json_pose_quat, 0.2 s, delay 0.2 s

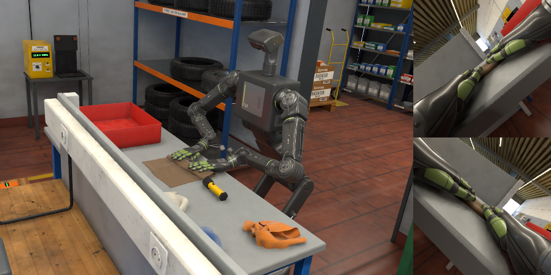R 408 -67 805, 52 18 -83, 79 26 55, 30, tips 56 104 75, 27 144 97, 4 153 102, -17 145 98, -40 123 85. L 386 59 806, 53 -10 -84, -83 15 -54, 30, tips 55 -104 75, 26 -144 97, 4 -153 102, -18 -145 98, -40 -123 85. Base. Camera 1341 1493 1670, -52 -78 -36, -85 53 8
{"right": {"position": [0.408, -0.067, 0.805], "rotation": [0.167, 0.561, 0.776, 0.235], "gripper": 0.030, "thumb": [0.056, 0.104, 0.075], "index": [0.027, 0.144, 0.097], "middle": [0.004, 0.153, 0.102], "ring": [-0.017, 0.145, 0.098], "little": [-0.040, 0.123, 0.085]}, "left": {"position": [0.386, 0.059, 0.806], "rotation": [0.180, -0.616, 0.736, -0.216], "gripper": 0.030, "thumb": [0.055, -0.104, 0.075], "index": [0.026, -0.144, 0.097], "middle": [0.004, -0.153, 0.102], "ring": [-0.018, -0.145, 0.098], "little": [-0.040, -0.123, 0.085]}, "base": [0.000, 0.000, 0.000]}

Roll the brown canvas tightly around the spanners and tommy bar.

{"right": {"position": [0.417, -0.068, 0.803], "thumb": [0.057, 0.103, 0.074], "index": [0.027, 0.143, 0.097], "ring": [-0.018, 0.145, 0.097], "little": [-0.040, 0.122, 0.085]}, "left": {"position": [0.398, 0.059, 0.803], "rotation": [0.180, -0.616, 0.736, -0.215], "index": [0.027, -0.144, 0.097], "ring": [-0.018, -0.145, 0.097]}}
